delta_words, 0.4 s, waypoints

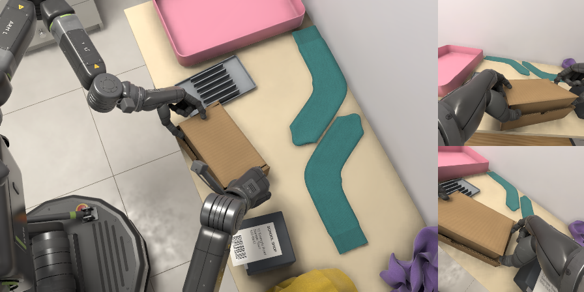R 54 1121 321, -15 97 20, 80 0 59, 40, tips 17 9 124, 15 85 125, 6 44 74, -10 40 66, -22 40 59. L -65 1109 470, 57 67 -47, -74 16 -66, 37, tips 13 -10 124, 15 -80 125, 7 -43 75, -10 -40 66, -21 -39 59. Base. Camera 1206, 0 94 35, 100 0 0

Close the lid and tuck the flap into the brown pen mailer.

R left 3 down 21 tipnear 1 tipleft 1 close 15t500503500i500498501m500500499r500500500l500500500 L left 1 down 6 near 1 tipleft 1 close 15t504490500i499504500m500500500r500500500l501500500 B500500500
